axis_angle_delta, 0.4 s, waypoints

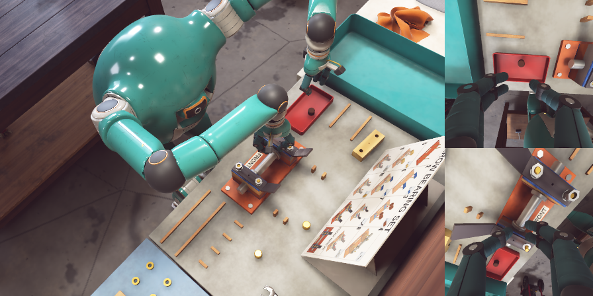R 445 5 128, -1 1 -100, -85 -53 0, 19, tips 0 -19 145, 12 18 147, -12 18 147. L 420 238 142, -1 0 -100, -2 -100 0, 34, tips 0 26 145, 12 -25 146, -12 -25 147. Base. Camera 816 -483 1209, -39 32 -86, 76 64 -11

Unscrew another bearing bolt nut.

right position: 1.7 3.0 0.1; rotation: 0.00 0.01 -1.00 42.2; gripper: 1.9; thumb: 0.0 0.0 0.0; index: 0.0 0.0 0.0; middle: 0.0 0.0 0.0
left position: 0.0 0.0 0.0; gripper: 3.4; thumb: 0.0 0.0 0.0; index: 0.0 0.0 0.0; middle: 0.0 -0.1 0.0
base: 0.0 0.0 0.0
